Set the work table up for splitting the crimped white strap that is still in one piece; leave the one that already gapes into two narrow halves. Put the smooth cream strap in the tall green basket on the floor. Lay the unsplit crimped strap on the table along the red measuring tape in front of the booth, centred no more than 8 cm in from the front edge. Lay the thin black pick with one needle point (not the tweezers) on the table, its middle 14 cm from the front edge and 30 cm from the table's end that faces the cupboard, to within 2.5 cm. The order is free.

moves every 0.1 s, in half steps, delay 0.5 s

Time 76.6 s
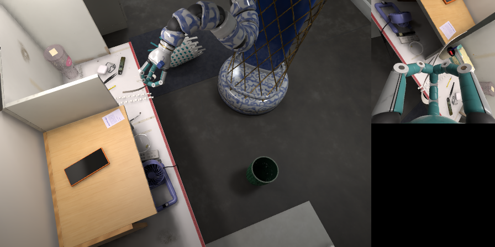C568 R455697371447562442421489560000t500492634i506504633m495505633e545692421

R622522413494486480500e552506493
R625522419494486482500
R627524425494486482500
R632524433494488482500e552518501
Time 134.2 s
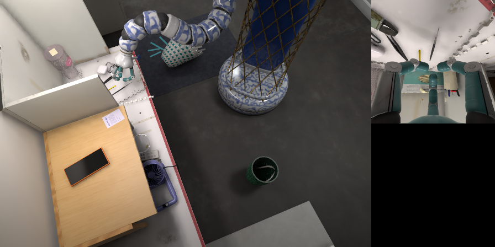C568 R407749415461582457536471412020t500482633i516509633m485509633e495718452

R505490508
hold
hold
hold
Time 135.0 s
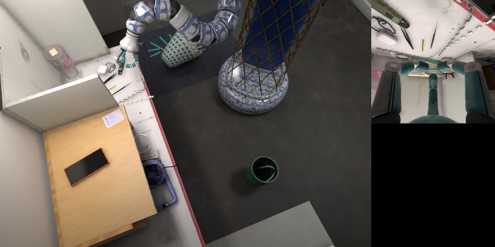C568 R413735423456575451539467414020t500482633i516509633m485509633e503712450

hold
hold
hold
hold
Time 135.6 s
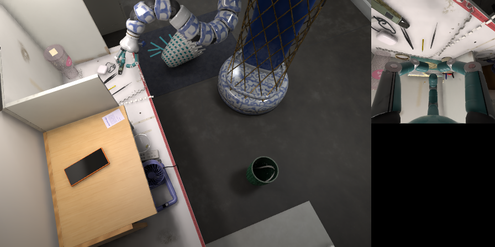C568 R413735423456575451539467414020t500482633i516509633m485509633e503712450

done
